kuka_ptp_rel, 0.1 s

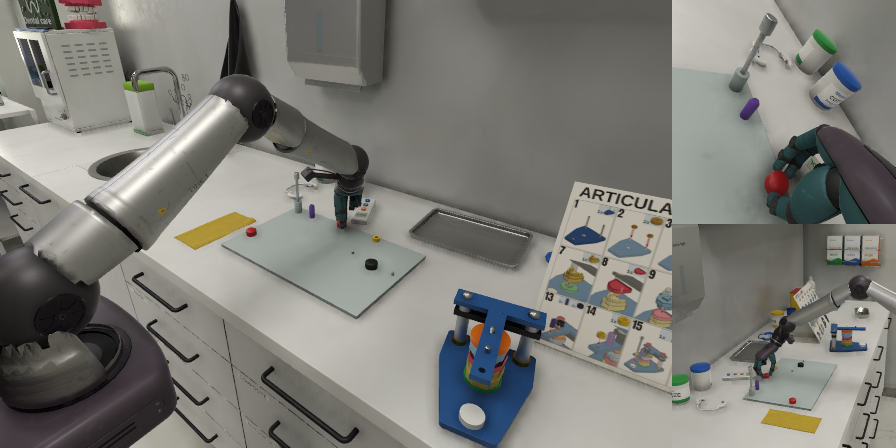R joints -2 65 1 55 37 36 -64, 757 121 34, -1 0 -100, 75 66 0, 22, tips 15 28 124, 24 66 125, 6 65 125, -10 40 62, -21 40 56. Torso joints 680. Base. Camera -4 -484 549, 68 56 -48, 63 -77 -1

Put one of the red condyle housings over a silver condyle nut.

PTP_REL {A1 1.10, A2 -3.11, A3 -0.57, A4 2.87, A5 0.15, A6 0.06, A7 0.69}
GRIP(7.1)
SET_ring({ring_x 0.0, ring_y 0.0, ring_z -1.2})
SET_little({little_x 0.4, little_y 1.1, little_z -1.1})
